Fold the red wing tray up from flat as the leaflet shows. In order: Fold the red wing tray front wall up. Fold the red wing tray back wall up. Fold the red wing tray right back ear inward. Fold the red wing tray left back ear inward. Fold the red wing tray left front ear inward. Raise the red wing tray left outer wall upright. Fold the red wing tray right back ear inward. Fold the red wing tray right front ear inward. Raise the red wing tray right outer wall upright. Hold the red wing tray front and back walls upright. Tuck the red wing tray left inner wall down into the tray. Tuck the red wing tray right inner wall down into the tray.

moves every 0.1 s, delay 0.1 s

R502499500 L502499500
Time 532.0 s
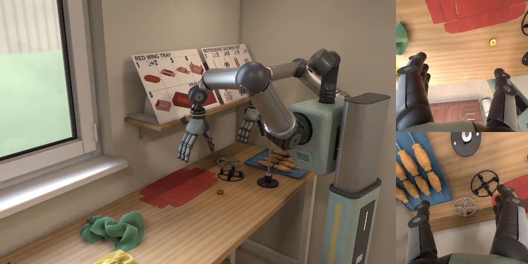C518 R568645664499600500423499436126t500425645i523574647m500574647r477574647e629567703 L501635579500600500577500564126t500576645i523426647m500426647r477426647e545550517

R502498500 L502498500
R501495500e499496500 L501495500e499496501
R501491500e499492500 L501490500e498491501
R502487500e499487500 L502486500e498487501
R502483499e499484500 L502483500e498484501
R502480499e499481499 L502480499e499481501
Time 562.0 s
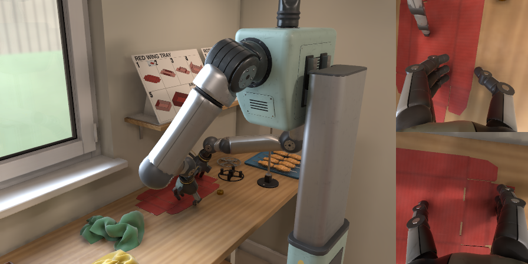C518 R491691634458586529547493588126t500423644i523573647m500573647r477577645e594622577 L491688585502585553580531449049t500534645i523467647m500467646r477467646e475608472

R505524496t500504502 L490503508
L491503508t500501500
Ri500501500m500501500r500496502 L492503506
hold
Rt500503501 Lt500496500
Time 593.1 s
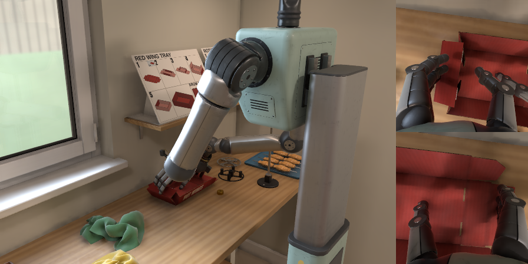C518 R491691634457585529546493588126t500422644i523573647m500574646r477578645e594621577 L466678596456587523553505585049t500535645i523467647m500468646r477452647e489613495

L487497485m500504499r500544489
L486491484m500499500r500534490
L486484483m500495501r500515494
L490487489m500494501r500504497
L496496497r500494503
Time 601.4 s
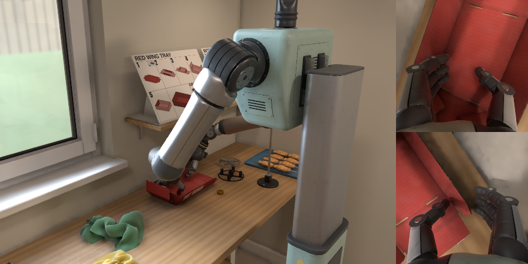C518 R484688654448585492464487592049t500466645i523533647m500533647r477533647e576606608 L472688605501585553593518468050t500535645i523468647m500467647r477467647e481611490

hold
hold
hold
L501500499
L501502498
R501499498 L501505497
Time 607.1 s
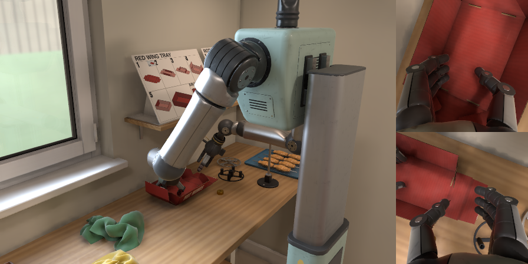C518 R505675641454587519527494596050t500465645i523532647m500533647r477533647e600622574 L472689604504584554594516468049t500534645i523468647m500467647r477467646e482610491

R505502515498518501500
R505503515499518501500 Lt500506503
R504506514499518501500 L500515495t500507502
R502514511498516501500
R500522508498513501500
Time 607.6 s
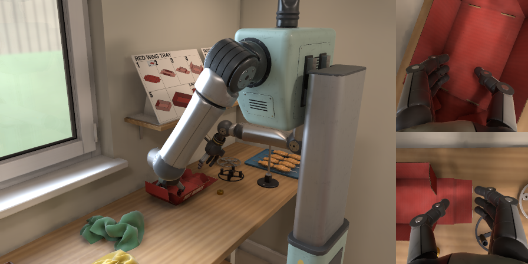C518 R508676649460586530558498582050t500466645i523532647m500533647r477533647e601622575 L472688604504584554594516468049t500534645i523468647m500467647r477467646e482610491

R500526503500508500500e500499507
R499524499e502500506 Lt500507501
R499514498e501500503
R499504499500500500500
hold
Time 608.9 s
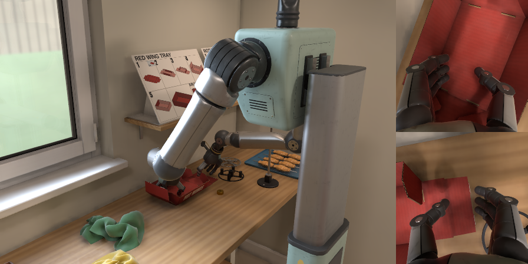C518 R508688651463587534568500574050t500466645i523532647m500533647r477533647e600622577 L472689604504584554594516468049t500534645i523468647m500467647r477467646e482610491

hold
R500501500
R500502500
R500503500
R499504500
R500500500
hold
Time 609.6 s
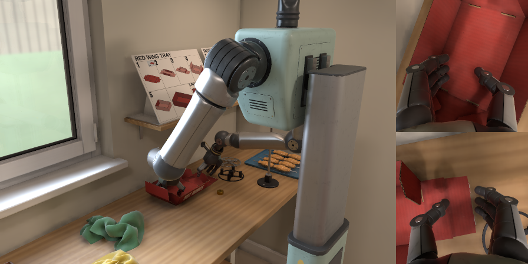C518 R508689651464587534568499574050t500466645i523532647m500533647r477533646e600622577 L473689604504584554594516468049t500534645i523468647m500467647r477467646e482610491

hold
R499500500
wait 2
R497501497
R495501494
R494501492r500499501
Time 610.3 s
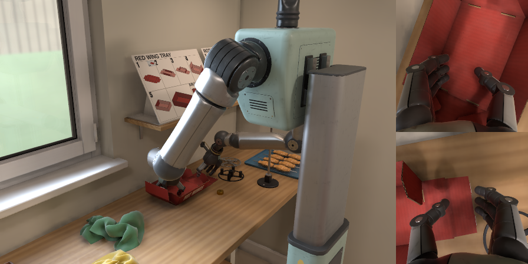C518 R507689650464587534568499574050t500466645i523532647m500533647r477534646e599622577 L473689604504584554594516468049t500534645i523468647m500467647r477467646e482610491

R494501491
R495501492
R496502494r500496500
R497502496r500493499
Rr500490499
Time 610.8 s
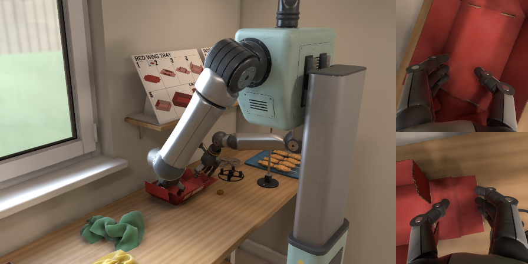C518 R505688647464587535568499574050t500466645i523532647m500533647r477540648e599622576 L473689604504584554594516468049t500534645i523468647m500467647r477467646e482610491

Rr500488498
Rr500486498
Rr500485498
R498501496499499501500r500484497
R497500495499498501500r500483497
R497500496r500482497
R497498497r500480496
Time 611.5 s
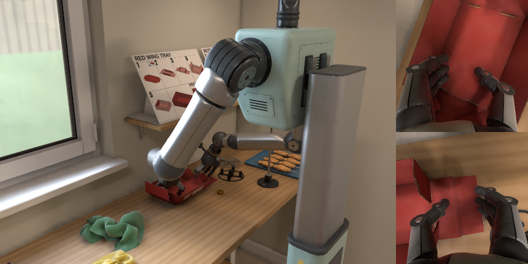C518 R505688647463587534566499575050t500466645i523532647m500533647r477540647e599622576 L473689604504584553593516468049t500533645i523468647m500467647r477467646e482610491

R497495497r500479496
R497492496r500478496
R496490496r500477495
R495489495r500476495 Lt500507502
R494487493r500475494
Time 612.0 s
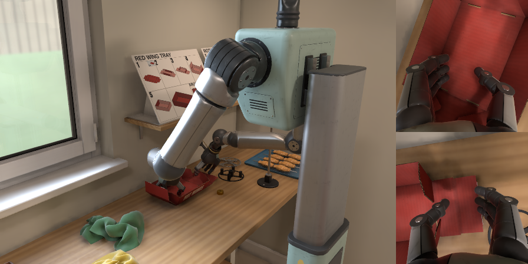C518 R505685647463587534566499575050t500466645i523532647m500533647r477538647e599622576 L473689604504585553593516468049t500533645i523468647m500467647r477467646e482610491

R493486491r500475494
R491488490r500475494
R490490488r500476494
R489493487r500477495
R489496486r500480496
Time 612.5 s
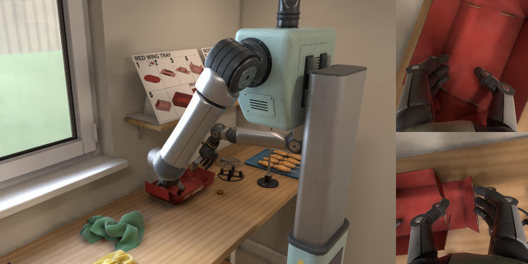C518 R502677644463586534566499575050t500466645i523532647m500533647r477527644e599622575 L473689604504584553593516468049t500533645i523468647m500467647r477467646e482610491

R491497490r500490499
R494496494r500498500
R505496507r500504502e502500502
R515497520r500508503
R519507526498500498500r500511503
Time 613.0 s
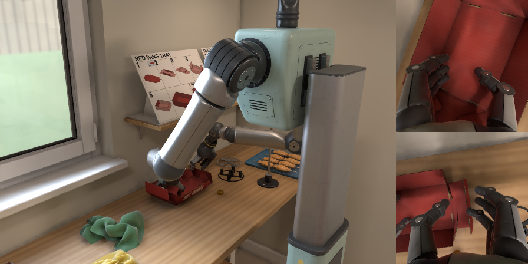C518 R501676643463587534566500575050t500466645i523532647m500533647r477516643e599622575 L472689604504584554594516468049t500534645i523468647m500467647r477467646e482611491

R517518524496500495500r500512503
R510526515495500495500r500511502
R503528506496500495500r500508501
R497521497498500497500r500505500
R493512491499500499500
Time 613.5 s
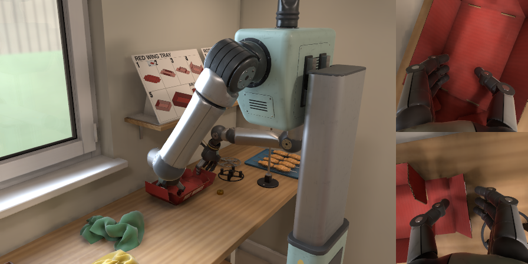C518 R506687651470591527566500575050t500466645i523532647m500533647r477531647e594622578 L472689604504584554594516468049t500534645i523468647m500467647r477467646e482610491

R490505487
R490501487
R493500491
hold
hold
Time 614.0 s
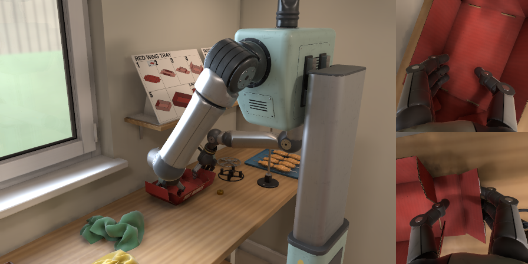C518 R502689645470591527566500575050t500466645i523533647m500533647r477532646e593622577 L472689604504584554594516468049t500534645i523468647m500467647r477467646e482611491

hold
hold
hold
R501500500
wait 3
R493500491501500501500
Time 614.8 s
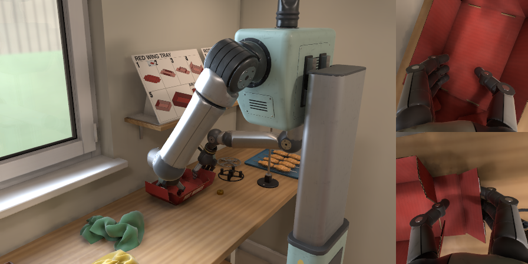C518 R503689645470591527566500575050t500466645i523533647m500533647r477532646e593622577 L472689604504584554594516468049t500534645i523468647m500467647r477467646e482611491

R487499483503500503500
R487497482e506501498 Lt500506503
R491495486502500502500e505500500
R492493488502500503500
R491491487502500503500r500495500
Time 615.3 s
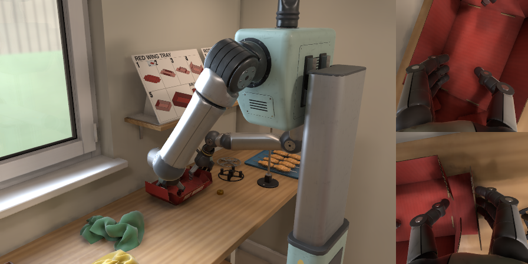C518 R498687639466589531566499575052t500466645i523533647m500535647r477538647e595622576 L472688604504584553593516468049t500533645i523468647m500467647r477467646e482610491

R490490485502500503500m500497500r500491500 Lt500507502
R488490484m500496499r500487499
R487492483500500501500r500482499
R486495482500500501500m500496500r500477498
R486498482m500497500r500472498 Lt500508501
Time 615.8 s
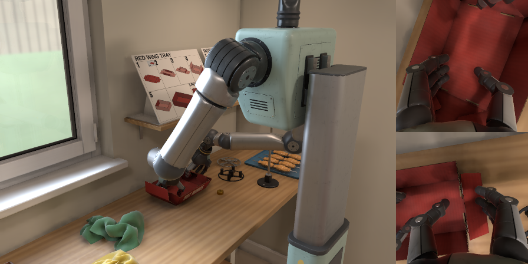C518 R494681633464587534567499575050t500466645i523533647m500533646r477551647e596622576 L473688604504585553593516468048t500533645i523468647m500467647r477467646e482610491

R486501482r500466496
R488504484r500460496
Rr500455495
R500505498r500451494
R508503508r500448492 Lt500509502
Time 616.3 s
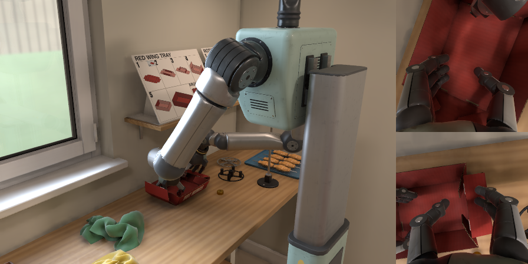C518 R490679629465586536566496575048t500466645i523533647m500532647r477557646e595621578 L473689604503585553593516468048t500533644i523468647m500467647r477467646e482610491

R512499514r500446488e508502491
R512496515r500453486e507502492
R513490517m500502500r500467488
R514482519r500485492
R510486512r500497498
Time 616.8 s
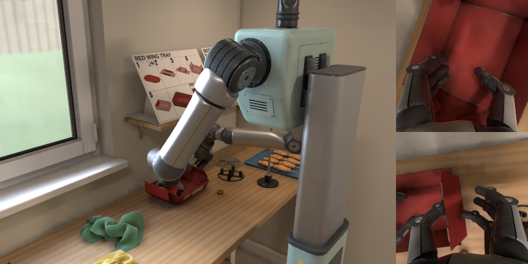C518 R497674638463587534566499575048t500466645i523533647m500531646r477501635e598622576 L472689604504584554594516468049t500534644i523468647m500467647r477467646e482611490

R504495505r500508504
Rr500522510
Rr500524510
Rr500525508
R500500500r500518505
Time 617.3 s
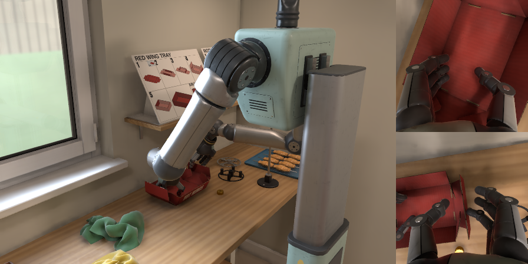C518 R499672640463587533566500575049t500466645i523533647m500532646r477518643e599622575 L472689604504584554594516468049t500534644i523468647m500467647r477467646e482610491

hold
hold
R500488500501492501500t500499499m500501500
R500477500502485502500t500496499i500504500m500505500r500505500 Lt500507503
R500476498502483503500t500492500i500507500m500508500r500508500
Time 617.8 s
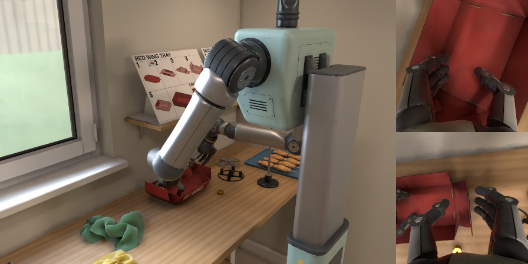C518 R499668640459586531560500580049t500466645i523533647m500533646r477532647e599622573 L472689604504584553593516468049t500534644i523468647m500467647r477467646e482610491

R499482497502483503500t500489500i500511500m500511500r500511500
R497489496502483503500t500488500i500512500m500512500r500512500
R496495494502482503500t500487500i500512500m500512500r500512500e482498489
R495500492502482503500t500487500i500512500m500512500r500512500e483498494 Lt500508502
R494503492502483503500t500487500i500512500m500512500r500512500e484498497
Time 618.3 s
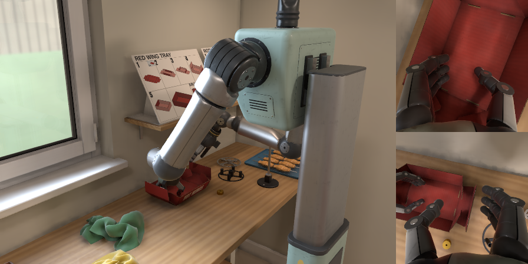C518 R497661637446582519531498595078t500452645i523547647m500548647r477547647e591622564 L472689604504584554593516468049t500533645i523468647m500467647r477467646e482610491

R493504492502483503500t500487500i500512500m500512500r500512500
R494503492502482502500t500487500i500512500m500512500r500512500
R494504491502482502500t500488500i500512500m500512500r500512500
R494504491502482503500t500489500i500511499m500509500r500512499 Lt500508501
R494504492502483503500t500489500i500508500m500510500r500510500
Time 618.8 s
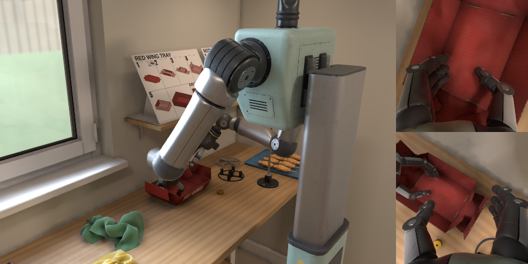C518 R494663631439579504499494600114t500434645i523566647m500566647r477566647e583621565 L472689604504584553593516468049t500534645i523468647m500467647r477467646e482610491

R495504492502483503500i500507500
R495505492501483503500i500504500r500503500
R495506492501482503500
R495507493502482503500 Lt500507502
R495507493502483502500
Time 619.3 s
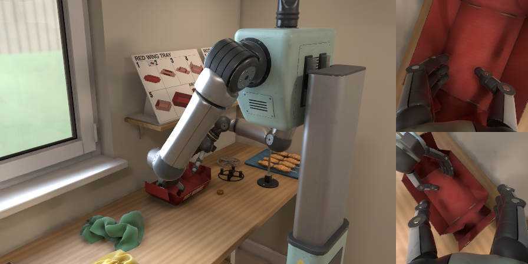C518 R491666626436575486467489594126t500425645i523574647m500574647r477574647e580620574 L472689604504584553593516468049t500534644i523468647m500467647r477467646e482610491

R495508492502483502500e500495526
R496509492502482503500e504494530
R497510493502482503500e505493531
R497510493502482503500e503491531
R497510493502483503500e499489530
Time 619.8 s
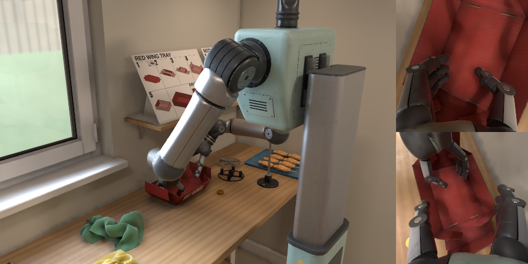C518 R488670622440573469439483578126t500424645i523574647m500574647r477574647e581617589 L472689604503584553593516468049t500534644i523468647m500467647r477467646e482610490

R497509493502483503500e496487528
R497507494502486502500e495488523
R498505496501490501500e495491516
R499503498e497495509
hold
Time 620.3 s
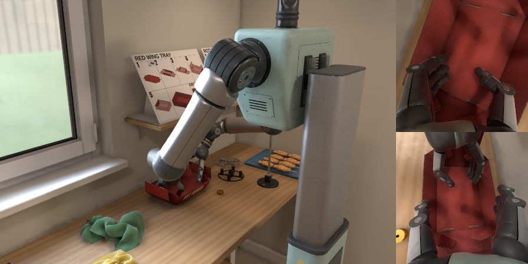C518 R487674618446572457423478560126t500424645i523574647m500574647r477574647e579611601 L472689604504584553593516468049t500534644i523468647m500467647r477467646e482610490

R500500500500500500500 Lt500506503
hold
Rt500498499i500502499m500502499r500502499
Rt500495497i500505497m500505497r500505497
Rt500491495i500509495m500509495r500509495
R500500500t500489492i500511493m500511493r500511493 Lt500508502
Rt500488491i500512492m500512492r500512492
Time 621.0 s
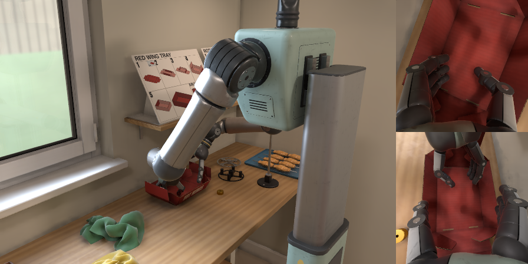C518 R487674618446572456423478560126t500421643i523578645m500578645r477578644e579611602 L472689604504584553593516468048t500533645i523468647m500467647r477467646e482611490

Rt500487490i500512491m500512491r500512491
Rt500486489i500513491m500513491r500513491
Rt500486489i500513491m500513491r500513491
Rt500489491i500511493m500511493r500511493
hold
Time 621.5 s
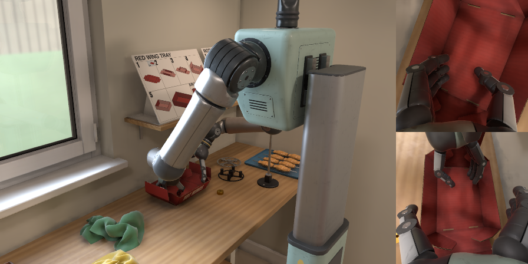C518 R487674618446572456423478560126t500404631i523596633m500596633r477595633e579611602 L472689604504584553593516468048t500533645i523468647m500467647r477467646e482611490

hold
R500502500 Lt500508501
R499509500504500496500r500501499
R499516501507500492500
R498516501505500494500
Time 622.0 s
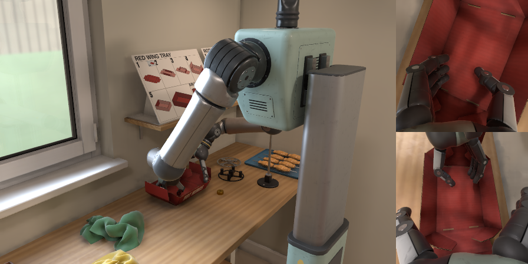C518 R487676618448574458422479559126t500398625i523603628m500603628r477601629e579611602 L472689604504584553593516468049t500534645i523468647m500467647r477467646e482611490

R497513502
R495507504
R494502505
R493501505499499499500
R493501504498499498500
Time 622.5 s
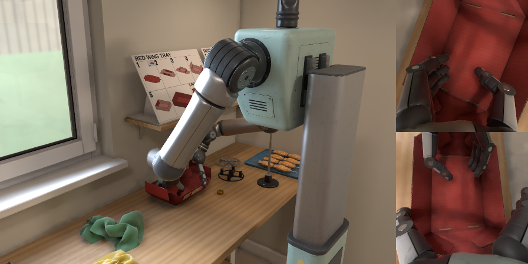C518 R485682620452579461421480558126t500397625i523603628m500603628r477601629e576609603 L472689604503584553593516468049t500534644i523468647m500467647r477467646e482611490

R495501503t500501500
Lt500507503
R500500500500500500500
Rt500501500
R499501500
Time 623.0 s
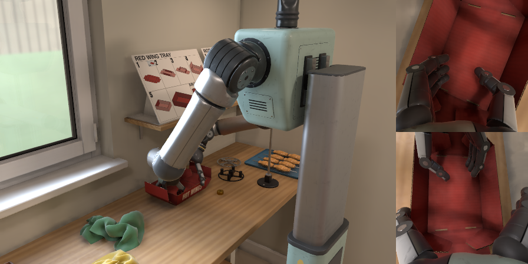C518 R483682621454579459420483558126t500398625i523603628m500603628r477601629e572606606 L472689604503584553593516468049t500534645i523468647m500467647r477467646e482611490

R498504500497498497500
R497506500494497494500t500499500
R497505500495498495500 Lt500508502
R500504499497498496500
R503503497
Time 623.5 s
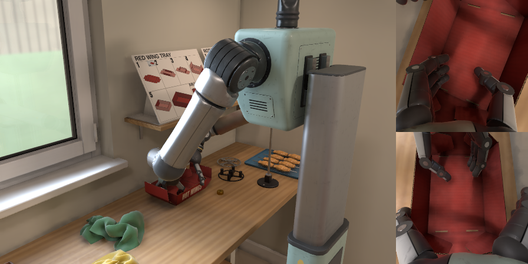C518 R482684621460579453418492556126t500397625i523603628m500603628r477601629e564598611 L472689604504584553593516468049t500533645i523468647m500467647r477467646e482611490

R505501497500500500500
R506501496501501501500
R505500497501501502500
R504500498
R502501499500500500500r500502499
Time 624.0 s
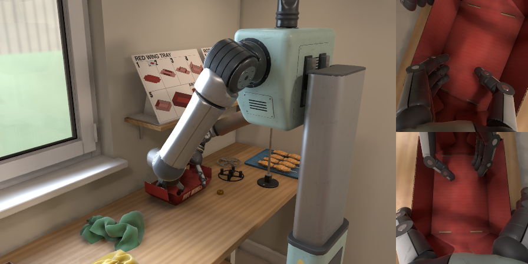C518 R484685619460579453418492556126t500398625i523603628m500603628r477601629e566601610 L472689604504584553593516468049t500534645i523468647m500467647r477467646e482611490

hold
Rr500501499
Rt500509508
Rt500512511
Rt500512511r500491508 Lt500507501
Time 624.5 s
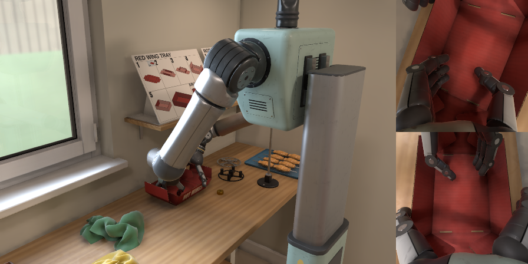C518 R485685619460579453418492556126t500398626i523603628m500603628r477603628e567602609 L472689604504584553593516468049t500534645i523468647m500467647r477467646e482611490

Rt500512510r500487509
R499501500t500513510r500486510
Rt500513509 Lt500508502
Rt500513509
Rt500514509
